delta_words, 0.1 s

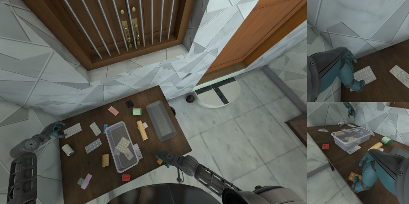R 53 797 -123, -24 91 -33, -77 2 64, 25, tips 16 19 106, 17 74 108, 6 43 74, -10 40 66. L -625 742 81, 21 97 7, 47 -4 -88, 43, tips 15 -7 119, 15 -87 120, 7 -43 74, -10 -40 66. Base. Head -6 69. Camera 1604, 0 93 36, 100 0 0

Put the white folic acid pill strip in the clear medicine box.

R right 1 down 2 away 1 tipaway 0t500500500i500500500m500500500r500500500 L left 10 down 39 near 3 ccw 1t500500499i501500500m500500500r500500500 B500500500 E500500
